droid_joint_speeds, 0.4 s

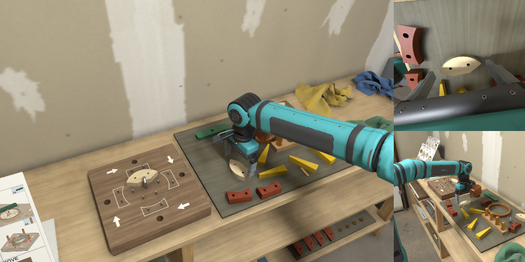R joints -37 -5 109 0 76 100, 489 321 924, 0 1 -100, 89 45 0, 110. Camera -212 538 1710, 74 -8 -67, -11 -99 -1

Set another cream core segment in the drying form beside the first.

[0.00, 0.00, 0.04, 0.00, -0.04, 0.00, 0.00]
